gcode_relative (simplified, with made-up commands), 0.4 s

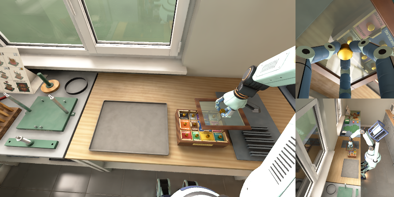R 404 -166 125, 3 1 -100, -34 94 0, 18, tips 0 -16 146, 15 8 146, -16 10 146. Base. Head 3 54. Camera 46 214 709, 58 3 -81, 5 -100 0

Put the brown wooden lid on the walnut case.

G91 G1 X-47.1 Y85.4 Z-2.0 A0.2 B-0.4 C0.0 S14.4
